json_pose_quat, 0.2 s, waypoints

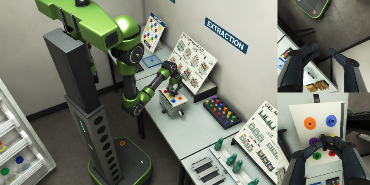R 427 -222 969, -17 1 -98, -93 33 17, 5, tips 0 -10 142, 12 12 145, -12 12 145. L 201 482 1001, 7 -12 -99, -50 86 -14, 22, tips 0 20 146, 12 -19 146, -12 -18 146. Base. Camera -482 -950 2148, 45 54 -71, 72 -69 -7
{"right": {"position": [0.427, -0.222, 0.969], "rotation": [0.067, 0.577, -0.812, -0.057], "gripper": 0.005, "thumb": [0.000, -0.010, 0.142], "index": [0.012, 0.012, 0.145], "middle": [-0.012, 0.012, 0.145]}, "left": {"position": [0.201, 0.482, 1.001], "rotation": [0.019, -0.260, 0.963, -0.066], "gripper": 0.022, "thumb": [0.000, 0.020, 0.146], "index": [0.012, -0.019, 0.146], "middle": [-0.012, -0.018, 0.146]}, "base": [0.000, 0.000, 0.000]}

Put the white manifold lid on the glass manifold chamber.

{"right": {"position": [0.430, -0.222, 0.967], "rotation": [0.067, 0.578, -0.812, -0.055], "thumb": [0.000, -0.012, 0.142], "index": [0.012, 0.013, 0.145], "middle": [-0.012, 0.014, 0.145]}, "left": {"position": [0.202, 0.482, 1.001], "rotation": [0.018, -0.260, 0.963, -0.066], "middle": [-0.012, -0.019, 0.146]}}
